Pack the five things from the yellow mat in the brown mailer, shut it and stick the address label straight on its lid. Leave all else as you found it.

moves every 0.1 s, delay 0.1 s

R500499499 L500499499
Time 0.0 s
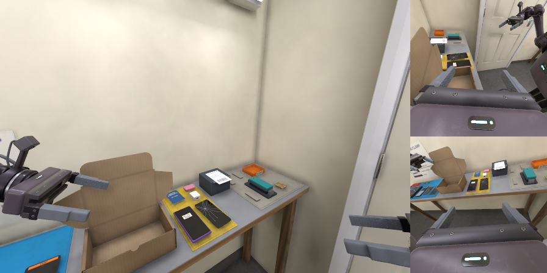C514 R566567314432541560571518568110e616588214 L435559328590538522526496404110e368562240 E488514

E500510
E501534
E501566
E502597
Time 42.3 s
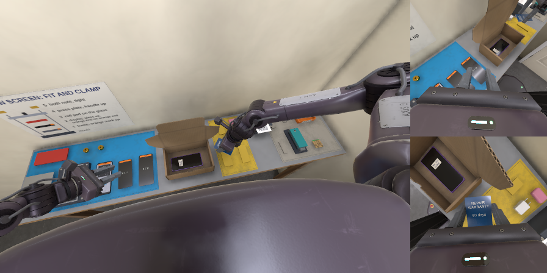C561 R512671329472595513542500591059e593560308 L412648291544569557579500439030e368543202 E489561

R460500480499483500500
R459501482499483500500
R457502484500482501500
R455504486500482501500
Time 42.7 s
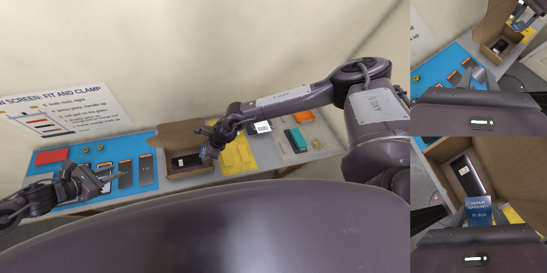C561 R494672320470595504515500599059e579563315 L412648291544569557579500439030e369543202 E489561

R454505488500483500500
R453505491500483500500
R454506495500485500500e449504505
R463506499501489500500
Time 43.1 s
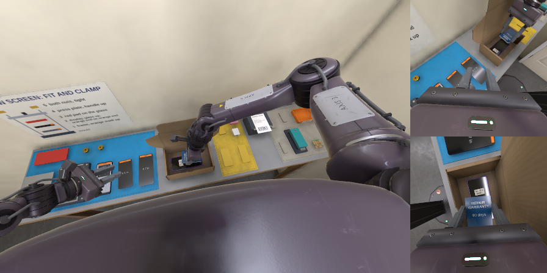C561 R472674316470595496488501599059e559566319 L412648291544569557579500439030e369543202 E489561

R474504502501492501500
R488502501500496501500
hold
hold
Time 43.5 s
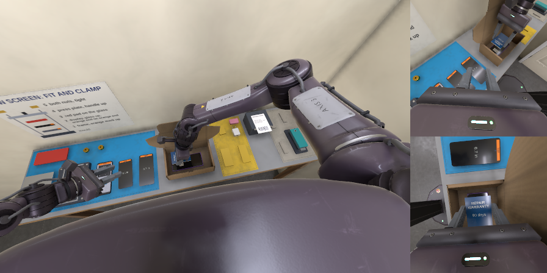C561 R463676316470595493478500598059e546568319 L413648291544569557579500439030e369543202 E489561

hold
R501512500
R501525500
R501532499
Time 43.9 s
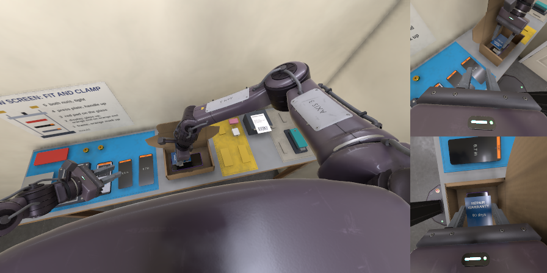C561 R463680316470595493478500598059e545569319 L413648291544569557579500439030e369543202 E489561

R501532499
R502526499
R502518499
R501508499
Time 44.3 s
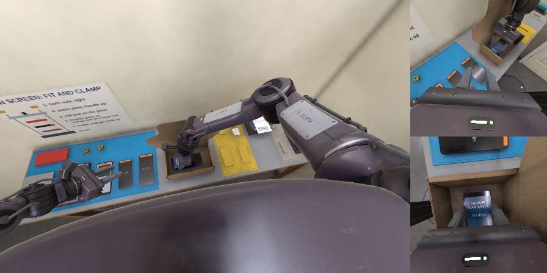C561 R463693316470595493479500598059e541577315 L413648291544569557579500439030e369543202 E489561

hold
hold
hold
R501500500500500500510
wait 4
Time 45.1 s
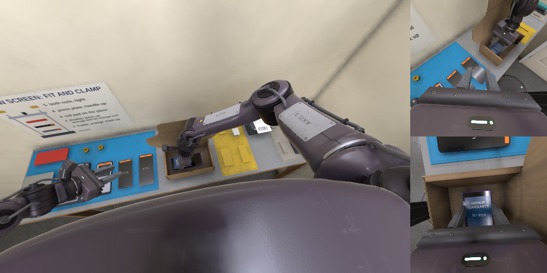C561 R463694316470595493479500598059e540579315 L413648291544569557579500439030e369543202 E489561

hold
hold
hold
hold
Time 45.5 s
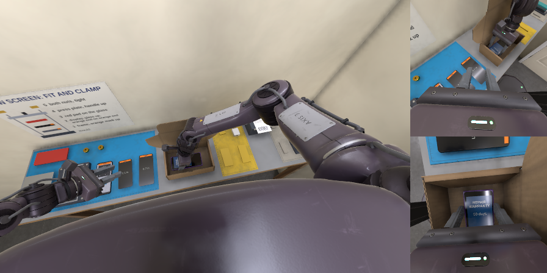C561 R463694316470595493479500598069e540579315 L413648291544569557579500439030e369543202 E489561

hold
R508489499501502501500
R516477500501505502500
R527472502502511503500
R536474502503516504500
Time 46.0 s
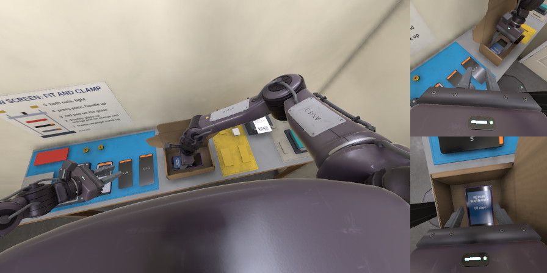C561 R467688317468595497485498599069e547576317 L413648291544569557579500439030e369543202 E489561

R538477502503517506500
R537479503503518506500
R537482504503518505500
R536484506503518505500
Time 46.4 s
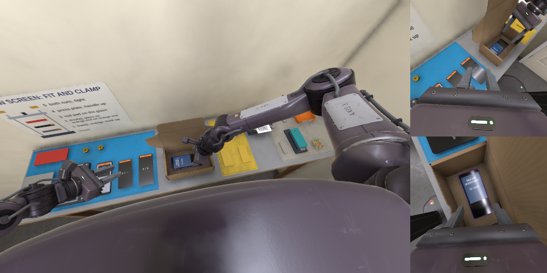C561 R483678318461591511512493599069e569570316 L412648291544569557579500439030e368543202 E489561

R536487508503518505500
R536489509503517505500
R536491512504517506500
R535492515504518506500
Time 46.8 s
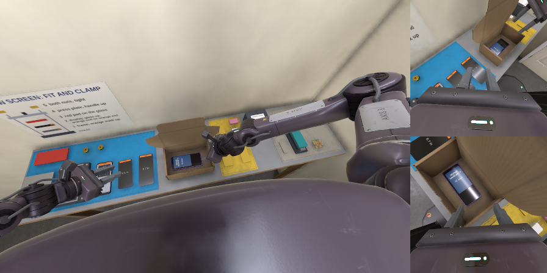C561 R499672323459587526539491592069e589567309 L412648291544569557579500439030e369543202 E489561

R533494518503518505500e525494482
R532495521503517505500e519495484
R531496523504517505500e517496485
R531497524504518505500e514498486
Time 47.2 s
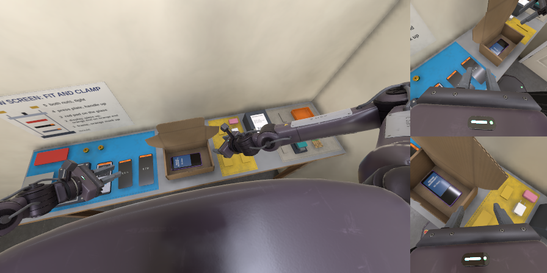C561 R513670332461582541563491577069e601565300 L412648291544569557579500439030e368543202 E489561

R531498525503518506500e511499488
R531499526503517506500
R531503528504517505500
R530507530504518505500
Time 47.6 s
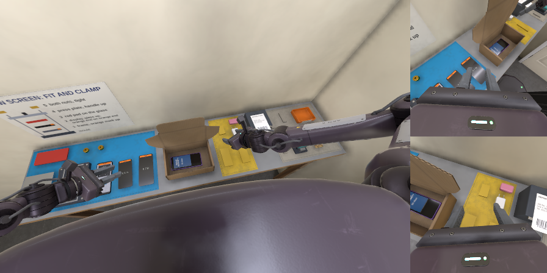C561 R527670344468577555582494557069e606564294 L412648291544569557579500439030e368543202 E489561

R526515530503518505500
R522522528503517505500
R514524521503514504500
R506522512502510503500
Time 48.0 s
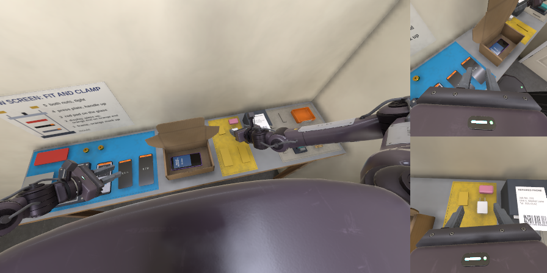C561 R538678357478572566595499533069e604569295 L412648291544569557579500439030e368543202 E489561

R502512505
R501503500501501500500
hold
hold
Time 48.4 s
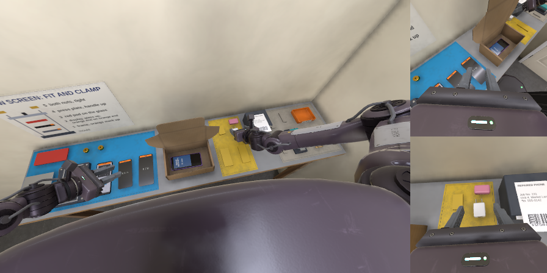C561 R538682359481571568596500526069e600574296 L412648291544569557579500439030e368543202 E489561

R500508502500501500486
R499518505
R498523507
R498523507500501500500e481515508
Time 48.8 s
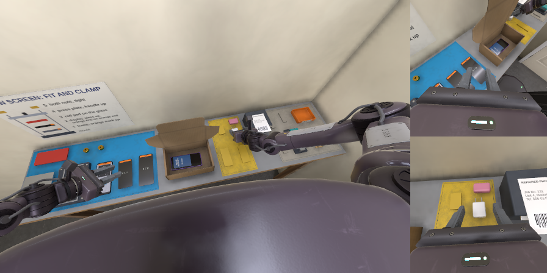C561 R538688361482571568597500526058e597577298 L412648291544569557579500439030e368543202 E489561

R498519505
R499513502
R501506500
hold
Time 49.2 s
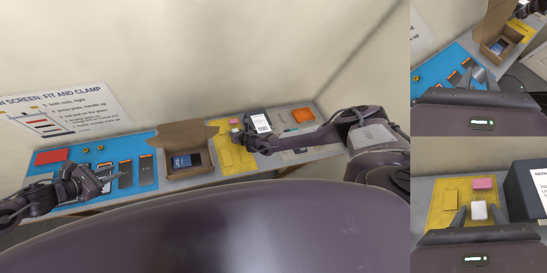C561 R537696363482571568597500525055e591583299 L412648291544569557579500439030e368543202 E489561

hold
hold
R500499500500500500477
hold
hold
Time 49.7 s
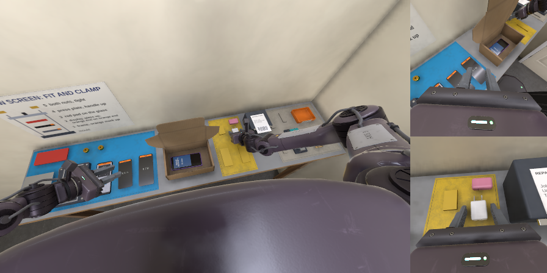C561 R537696363482571568597500525055e591583300 L412648291544569557579500439030e368543202 E489561

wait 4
R501500499500500500495
hold
hold
hold
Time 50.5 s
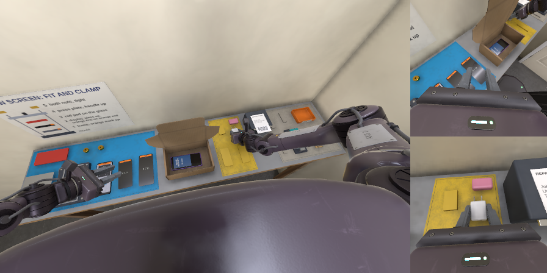C561 R537696363483571568597500525035e591583300 L412648291544569557579500439030e368543202 E489561

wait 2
R499489492500495500500
R496478484500490500500
R491472475500487500500
R488472467500484500500e523483488
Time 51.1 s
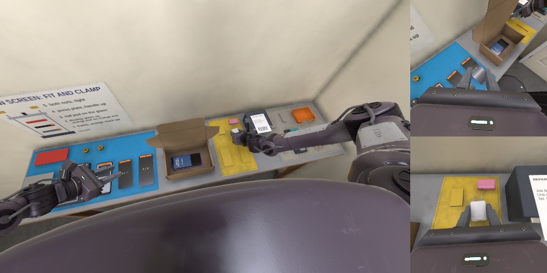C561 R536689358476571566594500534035e595579299 L412648291544569557579500439030e368543202 E489561

R484474466501482501500e521486486
R482477467500482501500e516487489
R479480469500482500500e514490489
R477482470500482500500e511493490
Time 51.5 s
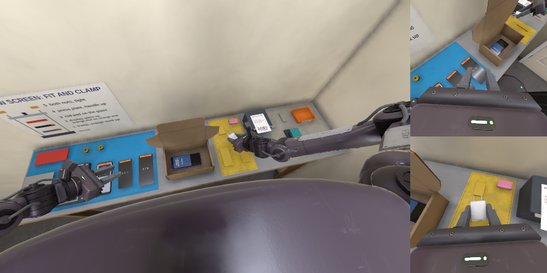C561 R528679344459571557581500558035e604571294 L412648291544569557579500439030e368543202 E489561

R475484472500482501500
R473485474500482501500
R471488476500482500500
R469490478500482500500
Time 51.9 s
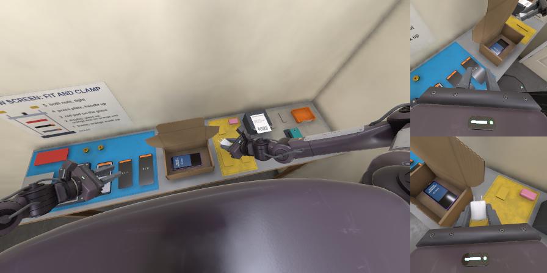C561 R516672332445571544562500578035e607568291 L412648291544569557579500439030e368543202 E489561

R467491481500482500500
R465493483500482500500
R464495486500482500500e481500521
R464497488500482500500
